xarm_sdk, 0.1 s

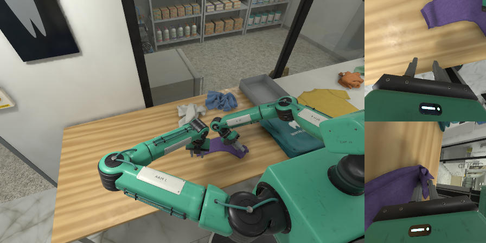R 478 -60 33, -70 -48 -52, -43 -29 85, 17. L 460 228 151, 0 -1 -100, -42 -91 1, 42. Base. Camera -24 441 990, 64 -19 -74, -30 -95 -2
right.set_servo_cartesian([478.2, -60.5, 32.9, 121.5, -0.2, -55.6])
right.set_gripper_position(134)
left.set_servo_cartesian([459.9, 227.7, 150.6, 179.6, -0.3, -24.6])
left.set_gripper_position(321)
base.move(0.0, 0.0, 0.0)

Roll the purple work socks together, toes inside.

right.set_servo_cartesian([484.6, -55.7, 33.1, 122.9, -0.3, -55.6])
base.move(0.0, -0.1, 0.0)
